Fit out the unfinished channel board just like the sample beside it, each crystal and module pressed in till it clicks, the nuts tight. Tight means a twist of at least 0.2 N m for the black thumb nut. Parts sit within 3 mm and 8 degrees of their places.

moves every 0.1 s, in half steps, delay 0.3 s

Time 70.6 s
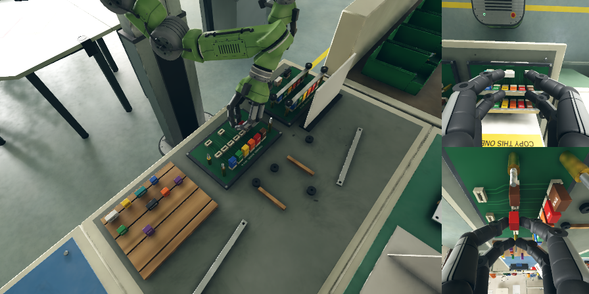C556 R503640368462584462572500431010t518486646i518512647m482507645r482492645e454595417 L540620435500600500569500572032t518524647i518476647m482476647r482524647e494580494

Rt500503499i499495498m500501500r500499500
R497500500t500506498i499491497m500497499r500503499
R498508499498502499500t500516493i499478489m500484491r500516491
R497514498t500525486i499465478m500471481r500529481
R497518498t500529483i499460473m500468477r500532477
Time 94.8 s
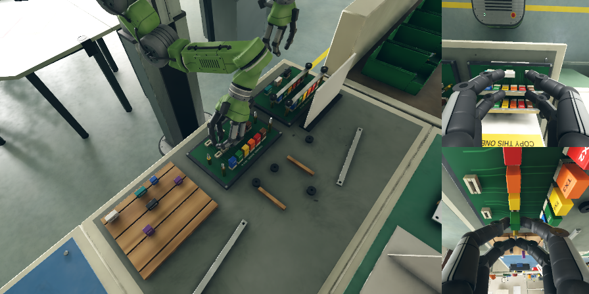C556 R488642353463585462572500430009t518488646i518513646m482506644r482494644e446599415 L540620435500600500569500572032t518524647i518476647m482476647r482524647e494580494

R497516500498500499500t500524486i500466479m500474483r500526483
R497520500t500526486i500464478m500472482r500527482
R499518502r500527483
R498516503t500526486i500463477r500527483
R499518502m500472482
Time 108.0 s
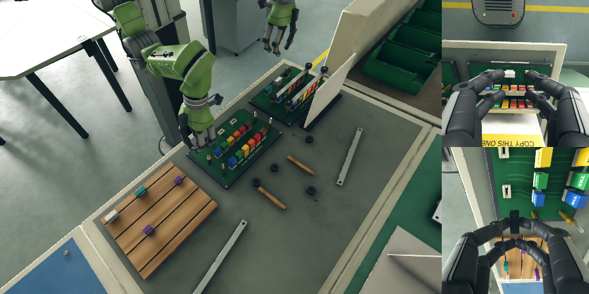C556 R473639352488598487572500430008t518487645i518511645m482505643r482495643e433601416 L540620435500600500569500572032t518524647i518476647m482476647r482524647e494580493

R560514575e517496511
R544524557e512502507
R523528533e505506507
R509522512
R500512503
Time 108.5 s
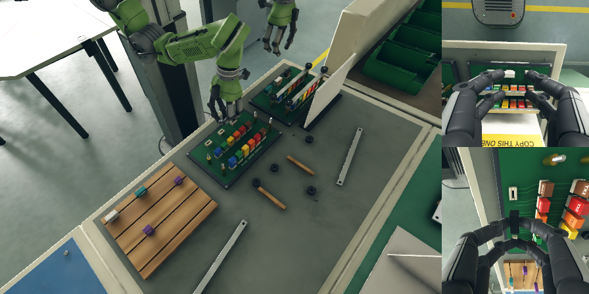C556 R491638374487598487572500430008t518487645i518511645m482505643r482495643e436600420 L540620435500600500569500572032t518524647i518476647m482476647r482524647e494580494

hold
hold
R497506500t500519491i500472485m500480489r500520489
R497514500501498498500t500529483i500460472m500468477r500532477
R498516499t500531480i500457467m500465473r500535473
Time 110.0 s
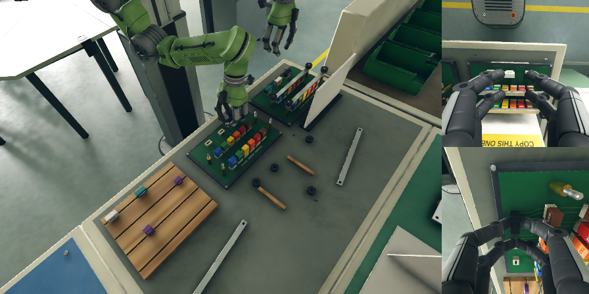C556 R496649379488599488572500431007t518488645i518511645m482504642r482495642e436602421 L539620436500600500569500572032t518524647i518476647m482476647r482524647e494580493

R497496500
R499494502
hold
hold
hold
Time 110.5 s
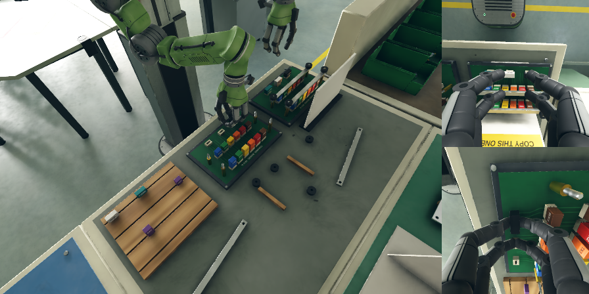C556 R496648379488599488572500431007t518488645i518511645m482504642r482495642e436602421 L540620435500600500569500572032t518524647i518476647m482476647r482524647e494580493

R497498500t500525486i500464477m500472481r500529481
R497500500t500509496i500486494m500489495r500511495
Rt500499500i500500501m500500501r500500501
Rt500499500i500501500m500501500r500499500
R497498500t500498499i500501499m500501499r500499499
R497494500t500498500i500501499m500501499r500499499
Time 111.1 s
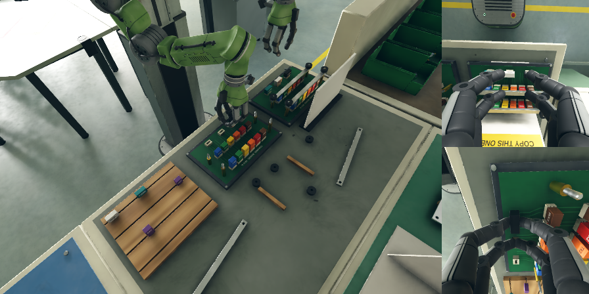C556 R496648379488599488572500431008t518488645i518511645m482505643r482495643e436602422 L540620435500600500569500572032t518524647i518476647m482476647r482524647e494580494

R499484502t500495500i500505499m500507500r500493500
R494472498t500494501i500507500m500510502r500490502
R471468475i500506501m500511503r500490503
R444472448t500498501m500508502r500492502
R420484430m500505502r500495502
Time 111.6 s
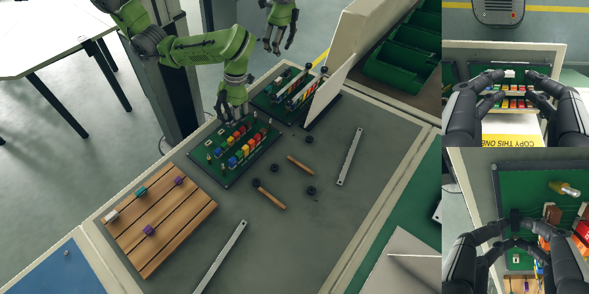C556 R496647379488599488572500431015t518484645i518515645m482508643r482491643e436602421 L540620435500600500569500572032t518524647i518476647m482476647r482524647e494580494

R410494420m500503501
R405500413
R405502413r500499500
R404504415
R405504413m500501500
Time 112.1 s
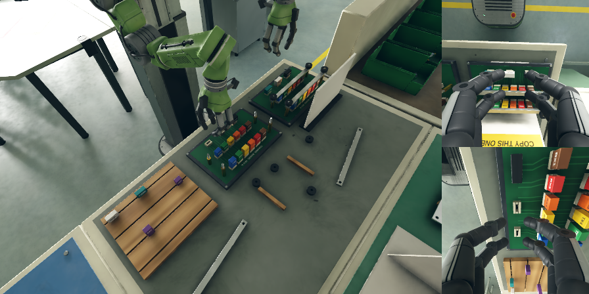C556 R481641366489599488572500431025t518479646i518521646m482520646r482480646e431601420 L540620435500600500569500572032t518524647i518476647m482476647r482524647e494580494

R405502413
R405502413
R406502416
R406502416
R405502413
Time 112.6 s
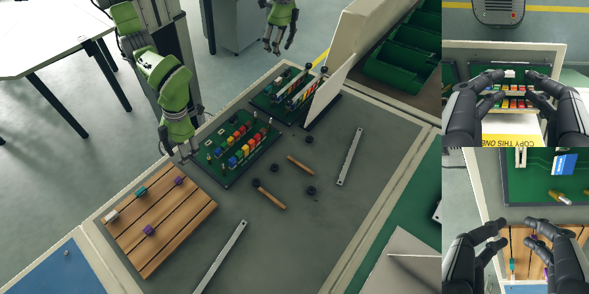C556 R456642343489599489572500431025t518479646i518521646m482521646r482479646e428601415 L540620435500600500569500572032t518524647i518476647m482476647r482524647e494580494

R405502413
R405500413
R409502416
R416500422
R428500436
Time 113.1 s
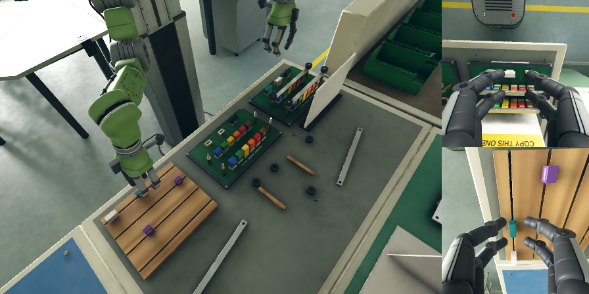C556 R432644320489599489572500431025t518479646i518521646m482521646r482479646e425598401 L539620435500600500569500572032t518524647i518476647m482476647r482524647e494580494

R449498455
R471498472
R489496489
R497496498
hold
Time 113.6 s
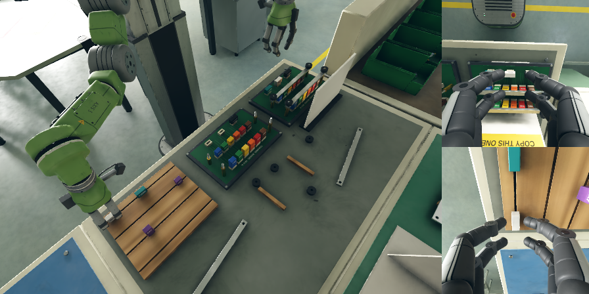C556 R412644302489599489572500431025t518479646i518521646m482521646r482479646e420592386 L539620435500600500569500572032t518524647i518476647m482476647r482524647e494580494

hold
R500512503497502500500t500502500i500498500m500498500r500502500
R500526503t500504500i500496500m500496500r500505500
R500532503t500504500
R500524503t500504500i500496500m500496500r500505500
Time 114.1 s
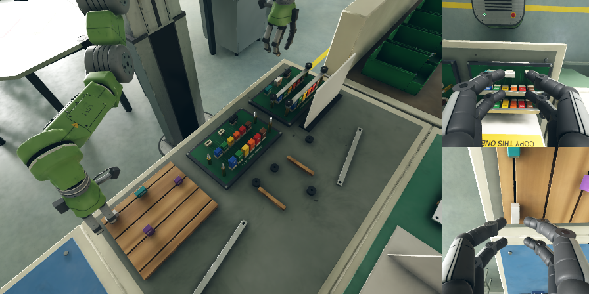C556 R410644300488599488572500431025t518479646i518521646m482521646r482479646e419591384 L539620435500600500569500572032t518524647i518476647m482476647r482524647e494580494

R500512503t500504500i500496500m500496500r500504500
Rt501500500i500499500m500499500r500501500
R500500503t500510496i500485494m500485494r500515494
R500498503t500522489i500469483m500469483r500531483
R500484503t500529483i500460474m500461474r500539473
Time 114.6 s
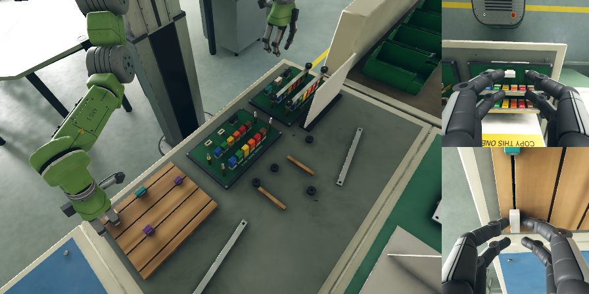C556 R410651300488598487571500430015t518485646i518516646m482516646r482485646e419592385 L539620435500600500569500572032t518524647i518476647m482476647r482524647e494580494

R507470508t500526486i500465478m500472482r500528481
R531462532t500520490i500473485m500480489r500520488
R560462557t500513495i500481492m500488495r500512495
R582472580t500512495i500482492m500489495r500511495
R593482588t500515494i500479491m500486494r500514494
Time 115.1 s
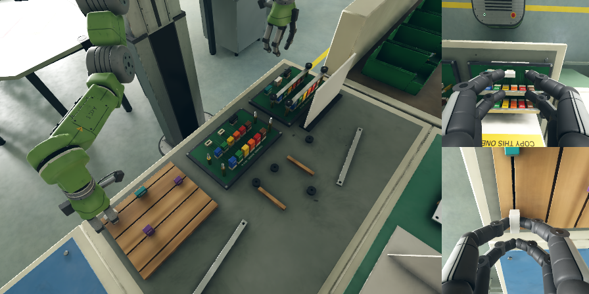C556 R411648300488598487571500430007t519488645i518512645m482505642r482496642e419592385 L539620435500600500569500572032t518524647i518476647m482476647r482524647e494580494

R598490592t500516493i500478490m500485493r500515493
R598494592r500515492
R598496592t500514493i500479490m500486493r500514493
R598494592t500511495i500484493m500491496r500509495
R600494593t500509496i500487495m500494497r500506497
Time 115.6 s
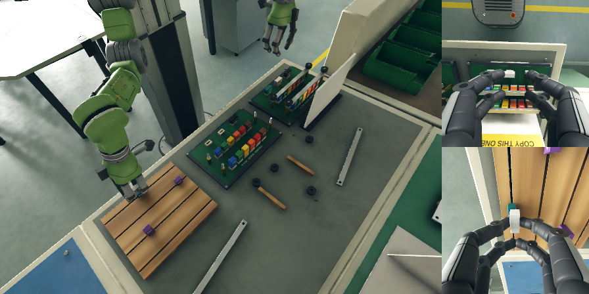C556 R428642317488598486572499430008t518488646i518512645m482506643r482495643e425598401 L540620435500600500569500572032t518524647i518476647m482476647r482524647e494580494

R598494592t500507497i500489496m500496498r500504498
R598494592t500506498i500491497m500497499r500503499
R598494592m500498499r500502499
R598496589
R593500586t500506497i500493497m500499499r500502499
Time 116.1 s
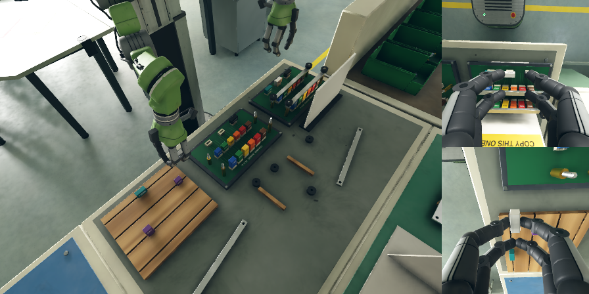C556 R456640343487598486572500430009t518488646i518513646m482506643r482494643e428601416 L539620435500600500569500572032t518524647i518476647m482476647r482524647e494580493

R579506575t500505498i500494498m500499500r500501500
R560514560t500504498i500495498m500501500r500499500
R534520534t500505498i500492497m500498499r500502499
R515518514t500506498i500491497m500497499
R502512504t500507498m500496499r500504499
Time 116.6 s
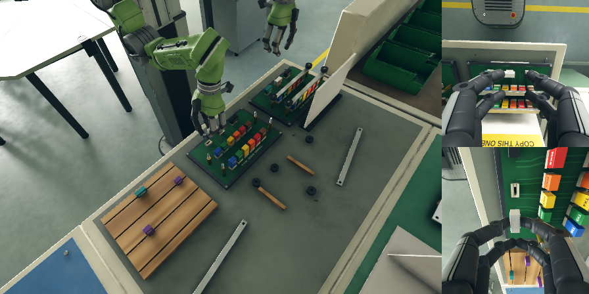C556 R479640363487598486572500430010t518487646i518513646m482507644r482494644e432601420 L540620435500600500569500572032t518524647i518476647m482476647r482524647e494580493

Rt500505498i500493498m500499500r500501500
Rt500503499i500495499m500501501r500499501
Ri500496499m500502501r500498501
Rt500504499i500493498m500499500r500501500
R499504502501498498500t500509497i500487495m500493497r500507497
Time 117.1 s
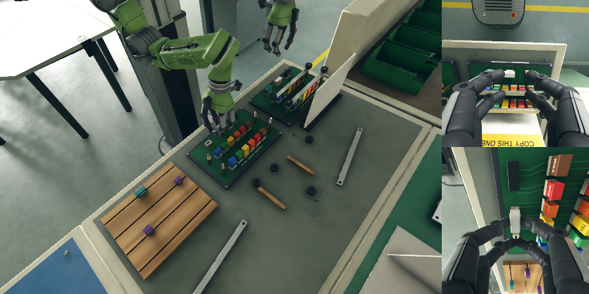C556 R485644369487598487571500430010t518487646i518513646m482507644r482494644e433602421 L540620435500600500569500572032t518524647i518476647m482476647r482524647e494580494

R497510500t500513494i500481491m500487493r500513493
R497512500m500488494r500512494
R497512500i500482492m500489495r500511495
R499510502t500512495m500490496
R499510502m500489495r500511495
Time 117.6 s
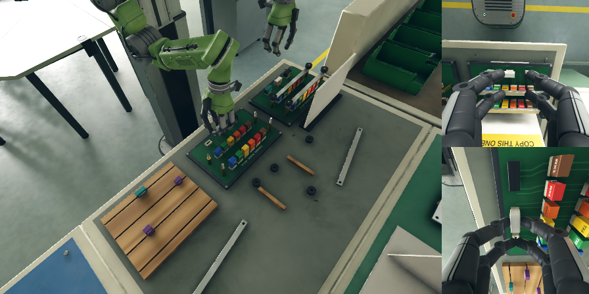C556 R485645369488599488572500431009t518488646i518513646m482506644r482494644e432602421 L540620435500600500569500572032t518524647i518476647m482476647r482524647e494580494

R499514502t500515493i499478489m500485492r500515492
R499516502t500518492i499474487m500482490r500518490
R499518502t500520490i499472485m500479488r500521488
R499520502t500523488i499468482m500475485r500525484
R499516502499500502500t500526486i499465479m500472482r500528482
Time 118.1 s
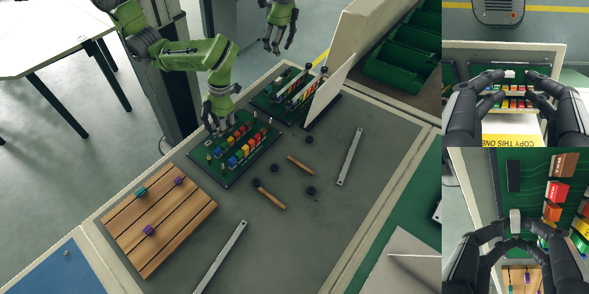C556 R485647369489599487572499431008t518488646i518512646m482506644r482495644e432603421 L539620436500600500569500572032t518524647i518476647m482476647r482524647e494580494

Rt501527485i499464478m500470481r500530480
R499502502t501527484i499463477m500470480r500530479
R499492502i499463477
R499492502
Rt500524487i499466480m500474483r500527483
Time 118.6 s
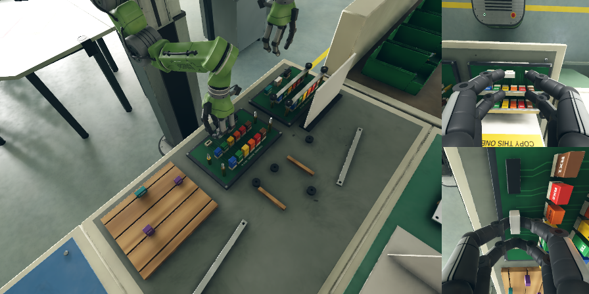C556 R485649369489599487572499431007t518489646i518512645m482505643r482496643e432603421 L539620436500600500569500572032t518524647i518476647m482476647r482524647e494580493

Rt500525486i499465479m500473482r500528482
Rt500526485i499464477m500471481r500529480
Rt500520490i499471485m500477487r500523487
R499496502t500507497i500489496m500492496r500508496
R499498502t500499500i500501500m500501500r500499500
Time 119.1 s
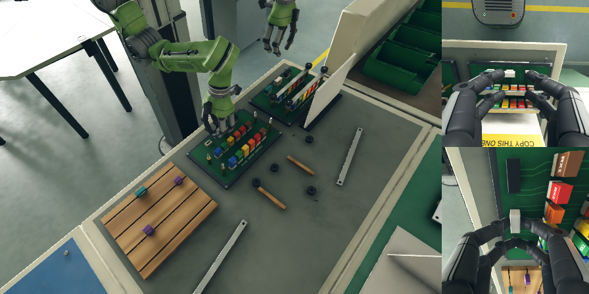C556 R485648369488598487572500431007t519489646i518512646m482505643r482496643e432603421 L540620435500600500569500572032t518524647i518476647m482476647r482524647e494580494

R499500502t500499500m500501500
R499500502t500498500i500501500m500501500r500499500
R499498502t500498500i500502500m500502500r500498500
R499494502t500494499i500505499m500507500r500493500
R499482502t500493500i500507500m500510502r500489502
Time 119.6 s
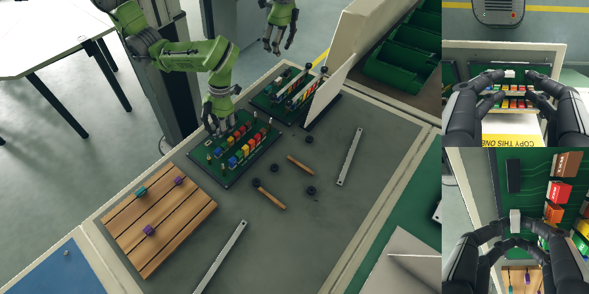C556 R485648369488598487572499431012t519486646i518514646m482507644r482493644e432603421 L540620435500600500569500572032t518524647i518476647m482476647r482524647e494580494

R494470498t500495500i500505500m500510502r500489502
R469468475m500508502r500492502
R440474450r500495501
R416486429
R408498420
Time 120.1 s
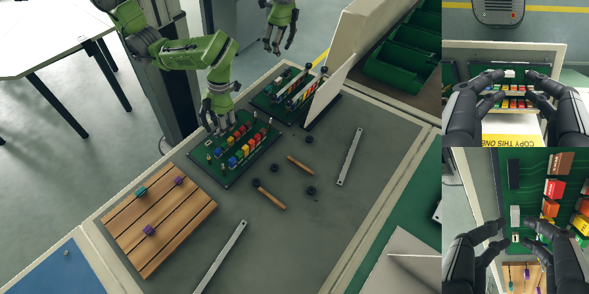C556 R484644368488598487572499431025t519479646i518520646m482517646r482483646e432602421 L540620435500600500569500572032t518524647i518476647m482476647r482524647e494580494

R401504415
R401506415
R401506415
R403504413
R401504415
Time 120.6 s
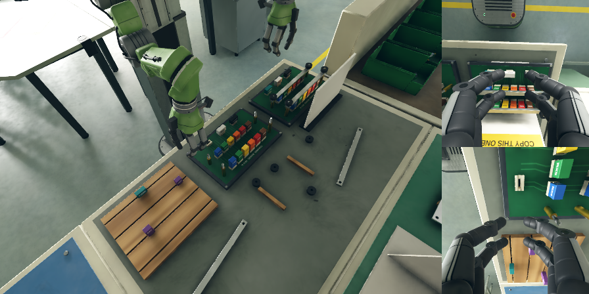C556 R462642348489599488572500431025t519479646i518520646m482520646r482480646e428602418 L539620435500600500569500572032t518524647i518476647m482476647r482524647e494580494

R403504416
R412504424
R425504436499502502500
R446502455
R468500473
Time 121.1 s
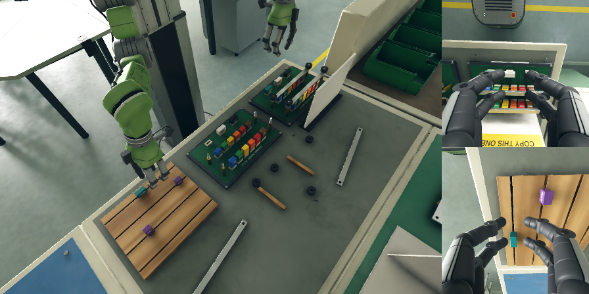C556 R437644326489599488572500431025t519479646i518520646m482520646r482480646e426600408 L540620435500600500569500572032t518524647i518476647m482476647r482524647e494580494

R486498489
hold
hold
hold
R500512503499500502500t500502500i500498500m500498500r500502500
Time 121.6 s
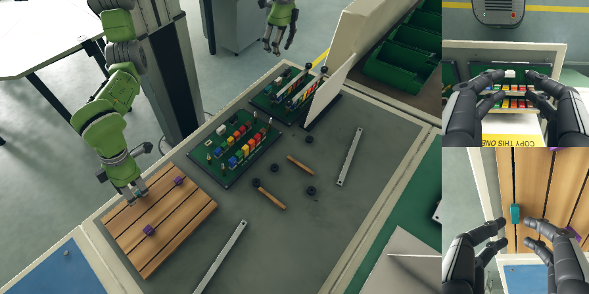C556 R427644317488599488572500430025t519479646i518520646m482520646r482480646e424598400 L539620435500600500569500572032t518524647i518476647m482476647r482524647e494580494

R499526502t500504500i500496500m500496500r500505500
R500530503
R500526503t500504500i500496500m500496500r500505500
R500514503t500504500i500496500m500496500r500504500
Rt500502500i500499500m500499500r500501500
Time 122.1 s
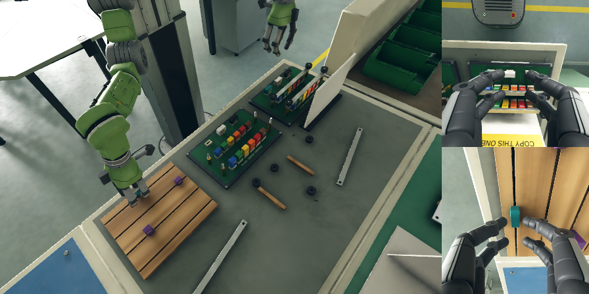C556 R427648317488598488571500430021t519482646i518518646m482518646r482482646e424599400 L539620435500600500569500572032t518524647i518476647m482476647r482524647e494580494

Rt500509496i500486494m500486494r500515494
R500498503t500519491i500472486m500472486r500528485
R500484503t500513494i500480491m500481491r500519491
R507470508i500483493m500488495r500512495
R535464533
